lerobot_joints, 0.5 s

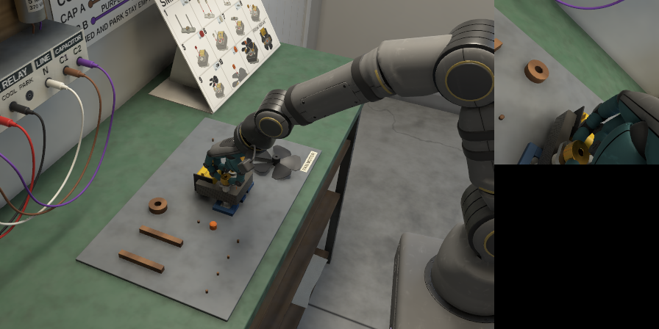R joints -5 17 -17 113 -6 17 16, 517 -87 931, -4 1 -100, 93 -35 -4, 7, tips 11 25 90, 15 52 92, 5 37 57. Torso joints 531. Base. Camera 296 652 1608, 18 -75 -63, -96 -26 3
{"j1.pos": -5.1, "j2.pos": 16.8, "j3.pos": -16.8, "j4.pos": 113.2, "j5.pos": -5.8, "j6.pos": 16.7, "j7.pos": 16.2, "grip.pos": 9, "thumb_x.pos": 10.7, "thumb_y.pos": 24.6, "thumb_z.pos": 90.3, "index_x.pos": 15.3, "index_y.pos": 52.0, "index_z.pos": 91.7, "middle_x.pos": 5.3, "middle_y.pos": 36.7, "middle_z.pos": 57.4, "t1.pos": 530.7, "forward.pos": 0.0, "left.pos": 0.0, "turn_left.pos": 0.0}

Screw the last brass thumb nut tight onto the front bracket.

{"j1.pos": -16.8, "j2.pos": 18.3, "j3.pos": -27.5, "j4.pos": 113.0, "j5.pos": -13.8, "j6.pos": 18.5, "j7.pos": 33.0, "grip.pos": 0, "thumb_x.pos": 16.7, "thumb_y.pos": 41.6, "thumb_z.pos": 81.3, "index_x.pos": 18.3, "index_y.pos": 34.0, "index_z.pos": 80.8, "middle_x.pos": 5.3, "middle_y.pos": 36.7, "middle_z.pos": 53.9, "t1.pos": 530.7, "forward.pos": -0.1, "left.pos": -0.1, "turn_left.pos": 0.0}
